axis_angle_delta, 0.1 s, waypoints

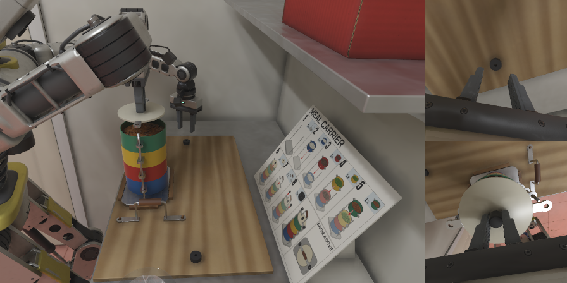R 353 -41 279, 1 0 -100, -28 -96 0, 21. L 538 168 87, 0 0 -100, -66 75 0, 42. Base. Camera 262 -791 599, 32 81 -50, 94 -35 4

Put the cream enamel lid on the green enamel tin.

right position: 0.0 0.0 -0.8; rotation: -0.28 -0.09 0.96 0.1; gripper: 0.0
left position: 0.0 0.0 0.0
